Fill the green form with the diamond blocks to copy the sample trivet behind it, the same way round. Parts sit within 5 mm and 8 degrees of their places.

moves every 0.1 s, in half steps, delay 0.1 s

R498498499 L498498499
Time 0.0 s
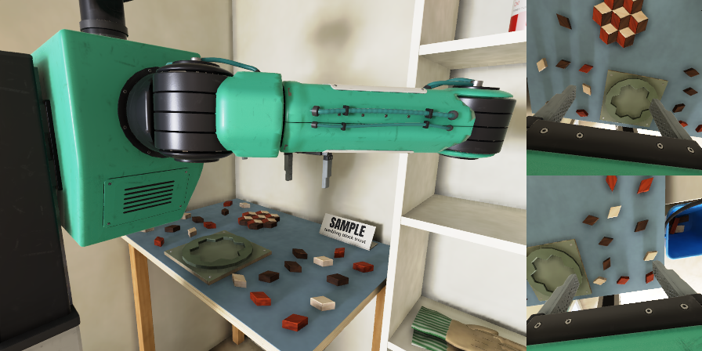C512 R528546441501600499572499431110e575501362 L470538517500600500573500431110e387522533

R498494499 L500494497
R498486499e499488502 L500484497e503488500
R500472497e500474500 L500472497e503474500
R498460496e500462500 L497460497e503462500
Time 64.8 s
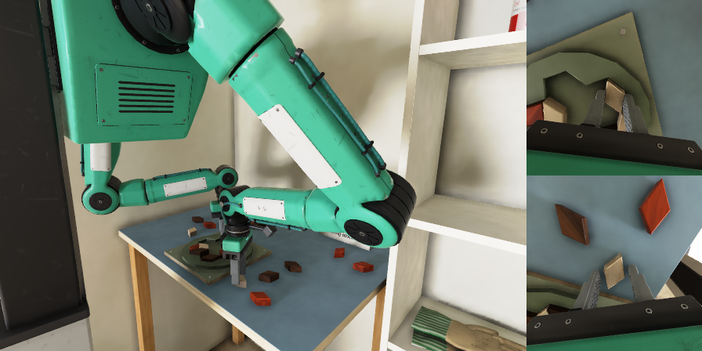C512 R482608426501600500477500403042e542534358 L468604486501600501596499528028e379557457

R498498499500500500460
L498498499
R498486499 L497484500501498498500
R497464500 L496462502501494498500
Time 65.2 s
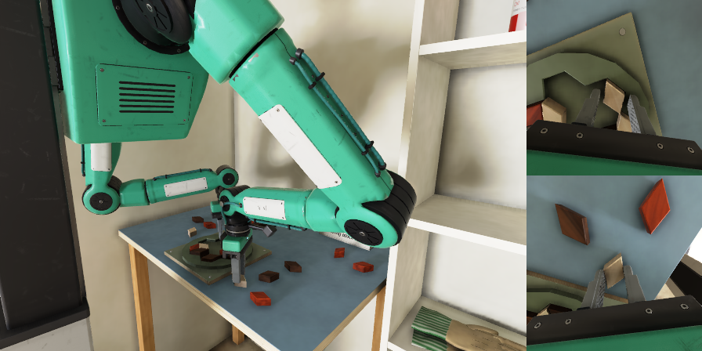C512 R482608426501600500477500403028e542534358 L468604487501600501596499528042e379557457

R487450515 L485452521500486500500
R469450539 L466458552500478500500e492496519
R451460564 L447476584499474502500
R444472578 L434498602499472502500
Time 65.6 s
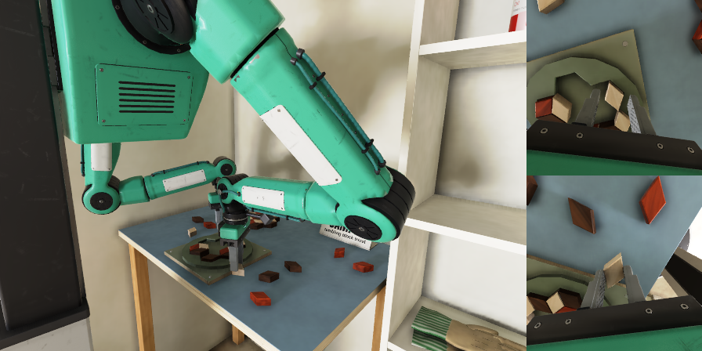C512 R478598431500600500477500403028e540534367 L463596494501600501592498539042e376556460

R440484583 L431516606500472500500
R438494582501502498500e438514582 L431530606500472500500
R443504573e438512570 L437532596500474500500
R454516560e445508556 L447528581502478501500
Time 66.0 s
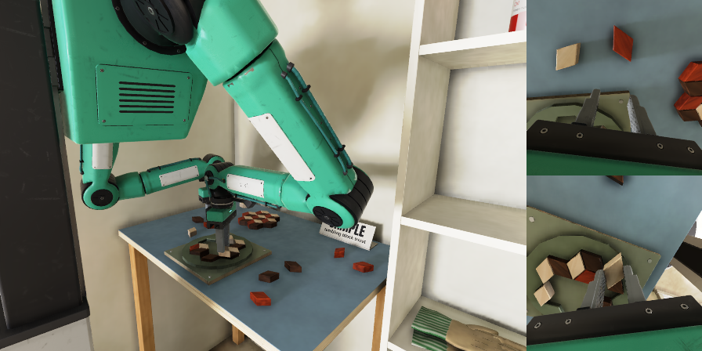C512 R466596449501600499476500403028e528536385 L449600517501600500582499557042e372554465

R469516542e462504536 L465518554502486501500
R486510517 L484506525
L497498503503498500500
R501498496
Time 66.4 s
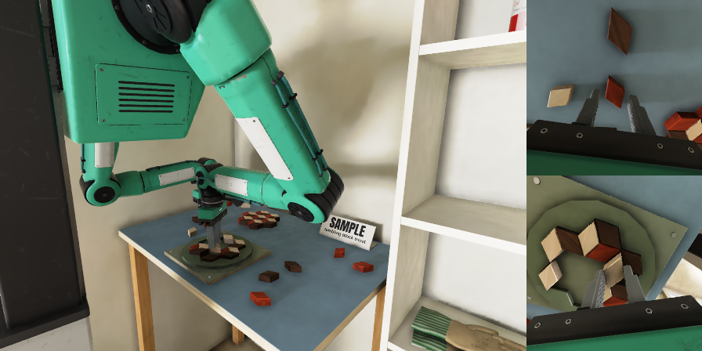C512 R461599457502600500476500403028e523537389 L443603527501600500577500563042e371553467

hold
R498500499 L500500497
R498504499499500502500 L501506498
R500512497500500503500 L503510497
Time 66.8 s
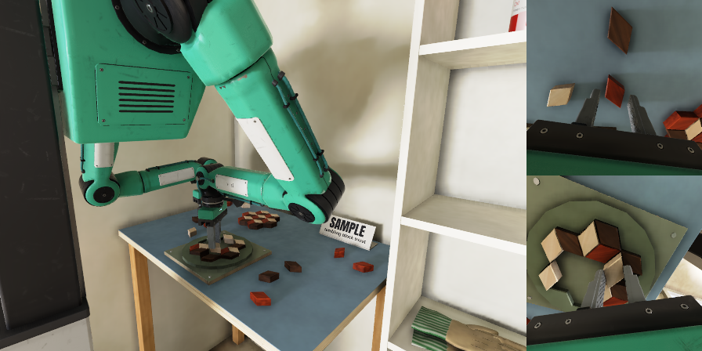C512 R461599457501600500476500403028e523537389 L444604526501600501577499564042e371553466

R500524497 L503510497
R501526496 L500508497
R501516496 L498508499
hold
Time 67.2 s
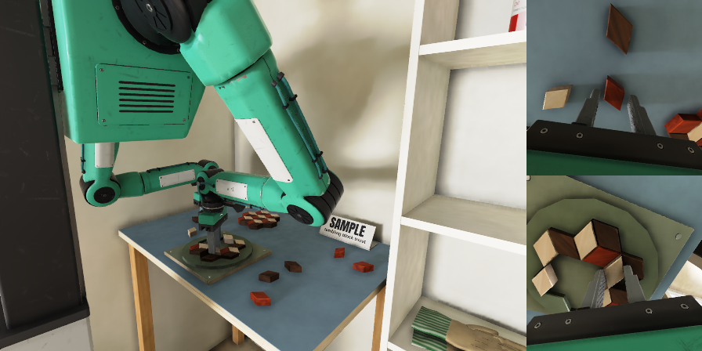C512 R461604457500600500476500403028e522538388 L444606526501600501577499564042e372554466

R501500496 L500500497
hold
hold
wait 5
R500498497500500500514 L500498497500500500460
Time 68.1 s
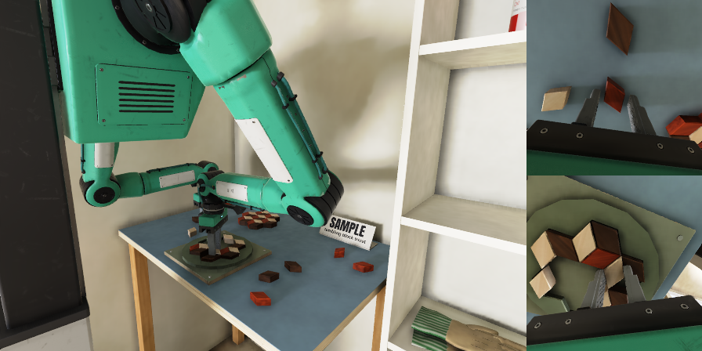C512 R461604456500600500476500403028e522538388 L444607526501600501577499564042e372554466

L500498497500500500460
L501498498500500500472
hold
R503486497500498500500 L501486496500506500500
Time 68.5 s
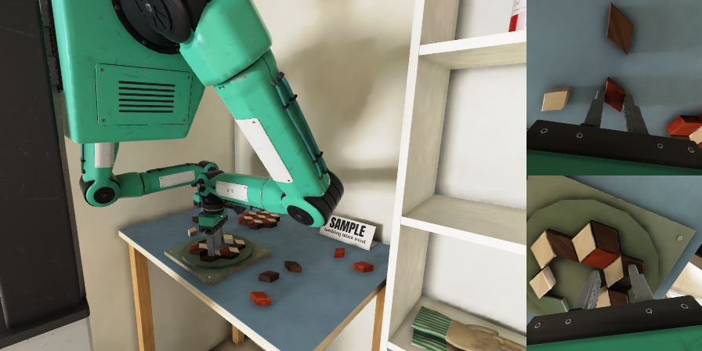C512 R461604456500600500476500403042e522538388 L444607527501600501577499564028e372554466

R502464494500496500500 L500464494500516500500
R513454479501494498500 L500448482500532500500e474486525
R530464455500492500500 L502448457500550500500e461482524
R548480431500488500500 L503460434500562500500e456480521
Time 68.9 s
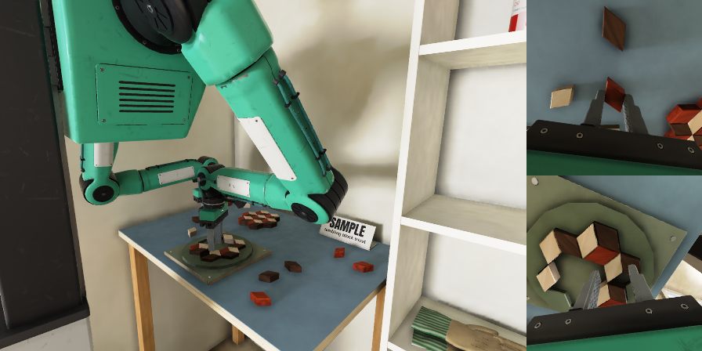C512 R463597454501600501480501402042e528535385 L444599524501600501587499550028e367551470

R560490417500488500500 L505472420500564500500
R562496411500488500500 L506482419500564500500
R562500411498488499500 L505492417499566502500
R562506411498488499500 L503498419499566502500
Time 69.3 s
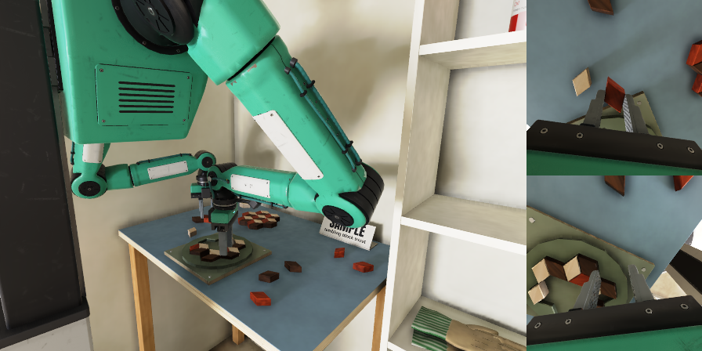C512 R475595437500600501488501401042e542531370 L445594509501600502600499506028e358547472

R563518414498488499500e548476410 L505500420500566500500
R562528411500488500500 L506500419500566500500
R562530411500488500500 L505504417500564500500
R559528419500488500500 L505510423498560499500
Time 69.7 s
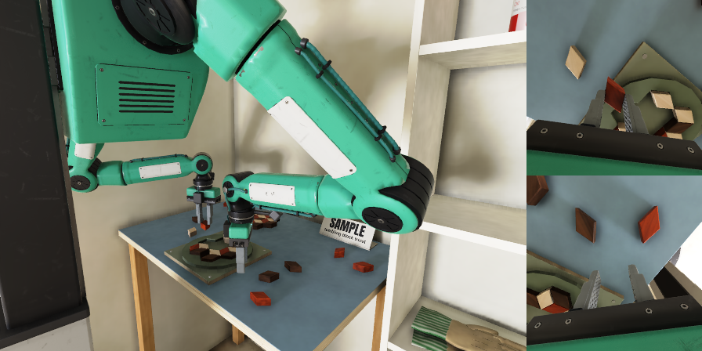C512 R488600419500600500497500400042e551526350 L446595492500600501591500459028e354544476

R550524432500490500500 L505514436498554499500
R533516452498492499500 L502514457500538500500
R515508476 L498508480500518500500
hold
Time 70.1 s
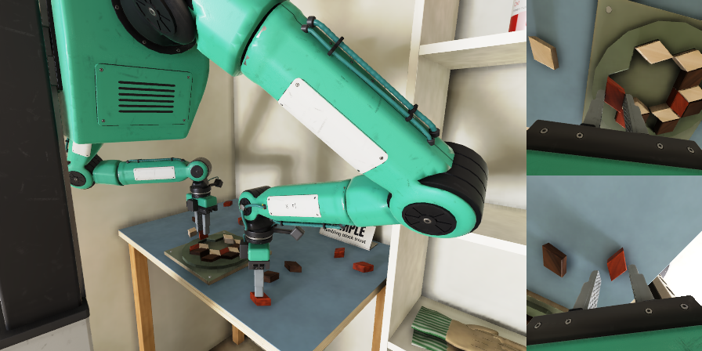C512 R497604406501600500504500400042e554521340 L447598480501600501572500431028e353542478

hold
hold
R498498499 L500498497
hold
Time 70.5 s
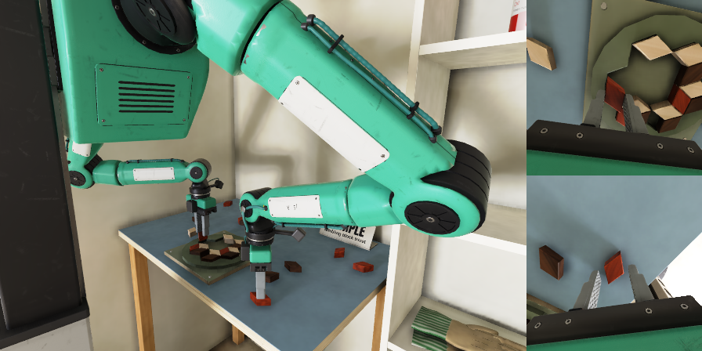C512 R497604406501600500504500400042e554521340 L447598481501600501572500431028e353542478

R498504499 L501500498
R497510500 L500504500
R497514500 L500508500
R498512499 L498514499
